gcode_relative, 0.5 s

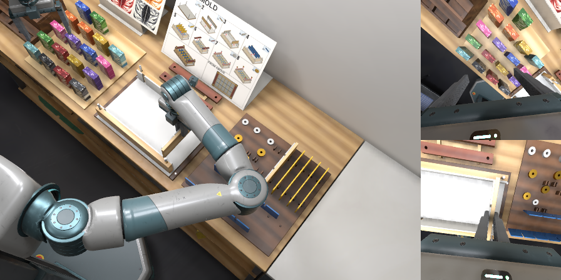R 524 -262 137, 0 0 -100, -21 -98 0, 13. L 599 306 223, 0 0 -100, 64 -76 0, 128. Camera 45 -619 1379, 36 19 -91, 47 -88 0

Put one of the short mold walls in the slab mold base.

T1 G91 G1 X-0.5 Y0.1 Z-10.7 A0.0 B0.0 C0.0 S0.0
